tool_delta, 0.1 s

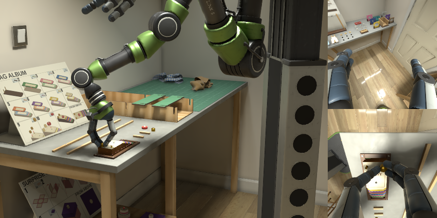R -221 497 1541, -1 100 1, -94 -1 33, 7, tips 0 -13 145, 12 10 146, -12 12 146. L -141 24 1007, -73 57 -38, -47 -1 88, 126, tips 0 75 145, 12 -74 147, -12 -74 147. Base. Camera 547, 0 24 97, 100 0 0

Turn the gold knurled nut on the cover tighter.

R501501500501501564493t500504499i500497499m500496498 L500500500500500500500 B500500500
